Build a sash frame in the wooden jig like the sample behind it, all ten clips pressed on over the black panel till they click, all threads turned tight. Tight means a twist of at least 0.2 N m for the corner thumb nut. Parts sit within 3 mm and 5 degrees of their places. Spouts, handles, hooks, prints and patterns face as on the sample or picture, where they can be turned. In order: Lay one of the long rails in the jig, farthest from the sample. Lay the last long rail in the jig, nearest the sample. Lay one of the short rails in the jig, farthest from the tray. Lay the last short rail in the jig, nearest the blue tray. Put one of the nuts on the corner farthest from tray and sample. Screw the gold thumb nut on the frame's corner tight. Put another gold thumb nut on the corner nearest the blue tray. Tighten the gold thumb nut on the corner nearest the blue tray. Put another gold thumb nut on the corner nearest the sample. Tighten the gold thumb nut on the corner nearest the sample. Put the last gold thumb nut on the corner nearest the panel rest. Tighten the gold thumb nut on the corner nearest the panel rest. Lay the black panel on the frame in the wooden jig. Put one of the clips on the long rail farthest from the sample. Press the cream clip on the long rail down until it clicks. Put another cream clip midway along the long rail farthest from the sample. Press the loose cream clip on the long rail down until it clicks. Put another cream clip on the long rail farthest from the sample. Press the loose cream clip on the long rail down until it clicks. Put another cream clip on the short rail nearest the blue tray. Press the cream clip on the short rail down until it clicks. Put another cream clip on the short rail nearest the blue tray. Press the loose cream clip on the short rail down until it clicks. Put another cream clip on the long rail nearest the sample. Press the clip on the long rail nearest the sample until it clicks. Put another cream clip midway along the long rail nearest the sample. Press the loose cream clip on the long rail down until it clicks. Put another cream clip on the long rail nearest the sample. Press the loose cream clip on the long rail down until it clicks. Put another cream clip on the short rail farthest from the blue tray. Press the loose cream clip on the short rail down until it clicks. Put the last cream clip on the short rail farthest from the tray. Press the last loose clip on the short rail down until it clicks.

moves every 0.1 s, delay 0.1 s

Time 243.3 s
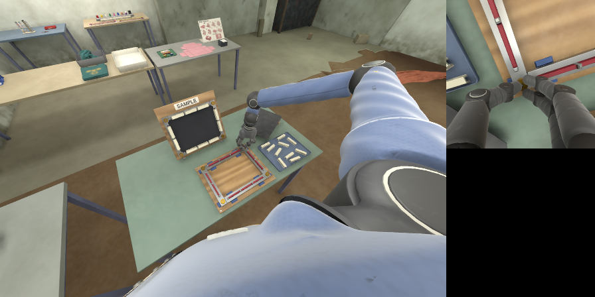C553 R537704408498600498401498486008t500486674i515516677m485517677e627567371

R500494499500499500500t500484504
R499494499501494500500t500495501
R499496499501488500500t500501500i500501500m500501500
R499498499500482500500
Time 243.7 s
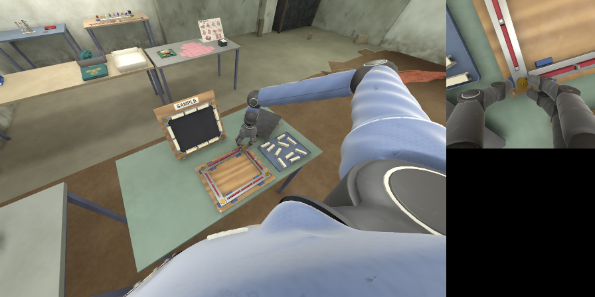C553 R537703408498600499403498477027t500474677i515523678m485523678e627566370

R499498500500478500500m500499500
R499498500500476500500
R500498500500476500500e498495502
R500501499500481500500
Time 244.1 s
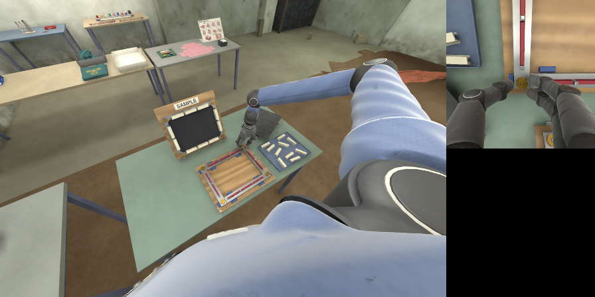C553 R537703408498600498416497446025t500475677i515523678m485522678e626565371

R499504499500487500500
R499507499500494500500
R500506499t500505500i500496500m500496500
R500503498t500506500i500495500
